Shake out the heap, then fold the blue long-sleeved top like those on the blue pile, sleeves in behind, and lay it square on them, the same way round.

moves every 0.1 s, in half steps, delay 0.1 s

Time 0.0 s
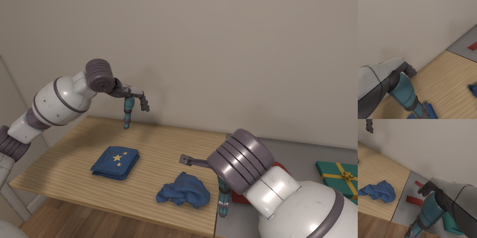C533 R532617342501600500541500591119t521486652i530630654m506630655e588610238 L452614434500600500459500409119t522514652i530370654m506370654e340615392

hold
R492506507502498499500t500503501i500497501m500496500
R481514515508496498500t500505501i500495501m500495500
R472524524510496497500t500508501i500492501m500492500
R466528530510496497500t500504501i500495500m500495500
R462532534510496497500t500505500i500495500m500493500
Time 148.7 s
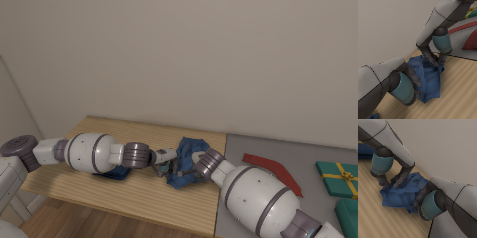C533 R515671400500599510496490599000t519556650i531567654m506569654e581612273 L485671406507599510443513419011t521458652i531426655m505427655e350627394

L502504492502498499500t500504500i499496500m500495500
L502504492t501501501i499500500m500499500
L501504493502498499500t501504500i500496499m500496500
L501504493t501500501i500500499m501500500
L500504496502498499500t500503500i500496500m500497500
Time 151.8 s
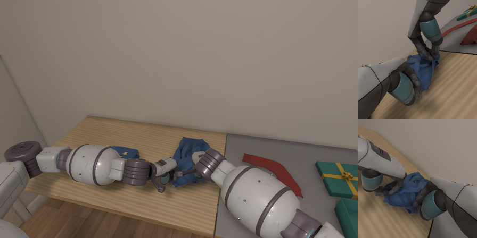C533 R515671400500599510496490599000t519556650i531567654m506569654e581612273 L485681403511598518446521418000t524444645i530430650m506422651e350634393

L498502501505500497500t502488496i499512496m501506499
L500504500505500497500t502487495i499514495m501506499
L500504500507500496500t502485494i499516495m500507499
L500504500507500496500
L500504500507500496500t503483493i499517494m500508498
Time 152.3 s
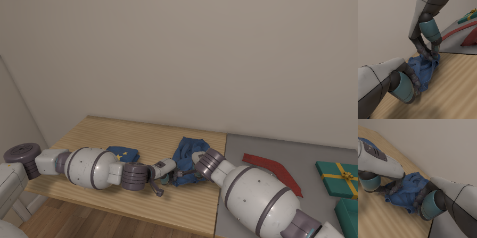C533 R515671400500599510496490599000t519556650i531567654m506569654e581612273 L486681404515596523447527420000t523442646i530430652m506429651e349636393

L500504500506500494500t503482492i499518493m501508497
L500504500506500494500t503481491i500519492m501509497
L500504500507500496500t503480491i500520492e497502499
L500504500505500497500
Li498520491m501510496
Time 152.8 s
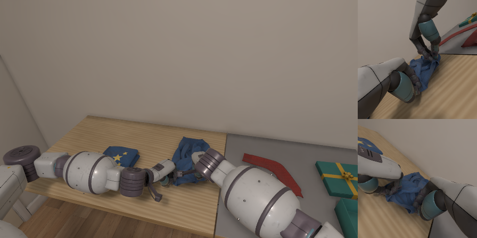C533 R515671400500599510496490599000t519556650i531567654m506569654e581612273 L486681404519594529448535422000t523442648i531431653m506431653e347638392

Lt503479490i499521491
hold
Lt503478489m500511495
Li500522490
hold
hold
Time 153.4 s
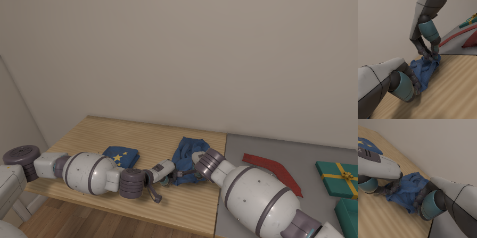C533 R515671400500599510496490599000t519556650i531567654m506569654e581612273 L486681404520593530449536422000t522442648i526430653m505431653e347638392

Lt504477489
hold
Li504523490
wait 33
L500500504496500502500
L501492506493500504500
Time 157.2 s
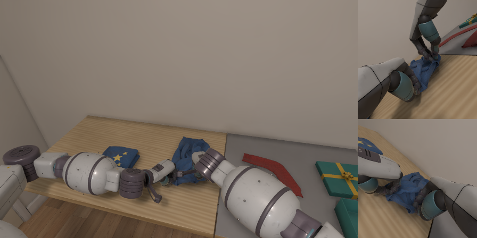C533 R515671400500599510496490599000t519556650i531567654m506569654e581612273 L486681404520593530449536422000t522442649i527430654m505431653e347638392

L502486508492500507500
L503480510490500507500
L501476511489502506500
L501476511491502505500
L501478511492500507500
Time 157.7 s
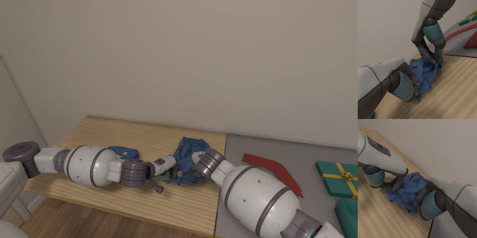C533 R515671400500599510496490599000t519556650i531567654m506569654e581612273 L486677406515596523446527420000t522442649i527430654m505431653e348634393

L503478510492500507500e507474505
L502482508491502505500e506474503
L499484507491502505500
hold
hold
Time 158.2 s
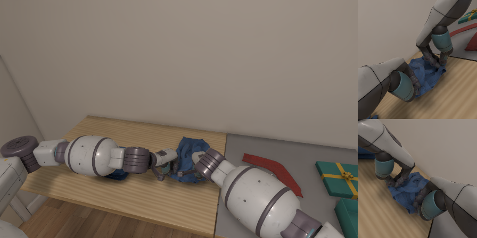C533 R515671400500599510496490599000t519556650i531567654m506569654e581612273 L486672408510598515444518419000t522442649i527430654m505431653e350628394

hold
hold
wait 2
R501488506 L502488508498500501500
R502476512 L501474515495502503500
R505468518 L502464520495504503500
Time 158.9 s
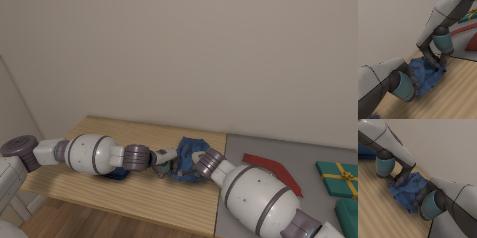C533 R515670400500599510496490599000t519556650i531567654m506569654e581612273 L486671408510599514444517419000t522442649i527430654m505431653e350627394

R505466522 L501462522496504505500
R507466526 L503462526496502505500
R507468526 L505464527495502503500
R507468526498500501500e492478518 L505468529495502503500e505474502
R506468528497500499500 L505468529
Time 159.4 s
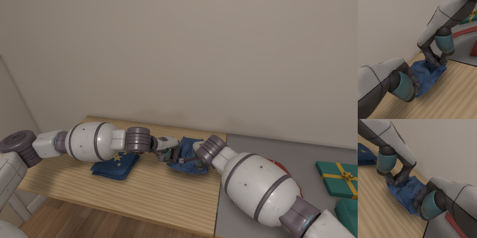C533 R517661406499599510496490599000t519556650i531567654m506569655e580608277 L487661414506599509441511420000t522442649i527430654m505431653e352622395

R507468530497500499500 L506468531496500502500
R508472532496500500500 L506472531
R509472534496500500500 L507472535497500504500
R509474534496500500500 L507474535497500504500
R509480534496500497500 L507478535496500502500
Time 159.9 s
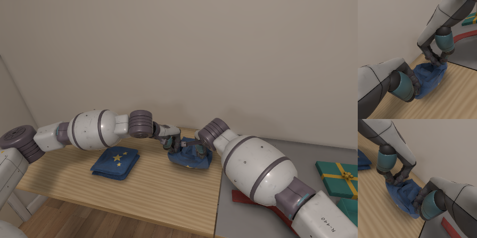C533 R519653415499600506495494600000t519556650i531567654m506569655e576604284 L488653423504600505441506420000t522442649i527430654m505431653e355616395

R509484534496500497500e481486533 L509484534496500502500
R507488535496500500500e482488530 L509490534496500502500
R509492534496500500500e482492530 L507492535497500504500
R509494534495500498500e480494534 L509494534496500505500
R509494534495500498500e480494531 L512494535495500503500
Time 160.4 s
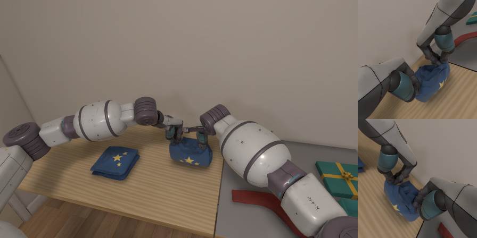C533 R521649424500600502495498600000t519556650i531567654m506569655e571601293 L490649432501600501440502420000t522442649i527430654m505431653e360614396

R509494534496502500500e479494532 L510494535496500502500e519488501
R509496534496502500500 L507496535497500504500
R507492535496500500500 L509492534497498504500
R506500533495500498500 L508502532495498503500
R510504535495500498500 L510504535495500503500
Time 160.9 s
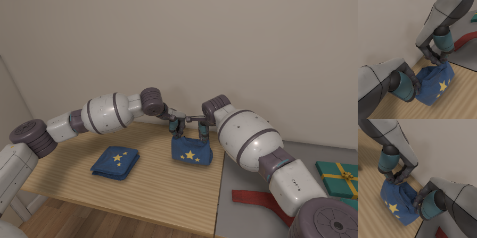C533 R523648433500600496495504600000t519556650i531567654m506569655e565600302 L493648441497600497441496419000t522442649i527430654m505431653e367612396

R510508535495500498500 L510506535
R509512534495500498500 L509510534497500504500
R508514532495500498500e472502533 L510514531496500505500
R508518532496500500500e472504536 L510518531
R509520534496500500500e471506534 L509522534496500502500
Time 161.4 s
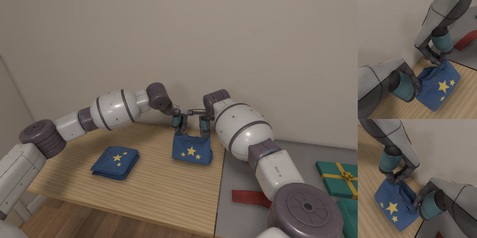C533 R526650442500600490495510599000t519556650i531567654m506569655e558601311 L495650450494600492441490420000t522442649i527430654m505431653e375612396

R508522532495500498500 L508522532495500503500
R507520530496500497500 L507522530
R506520528497500499500 L509520529497500504500
R508522527496500500500 L506522528497500504500
R506526528495500498500 L509524525497500504500e527504495
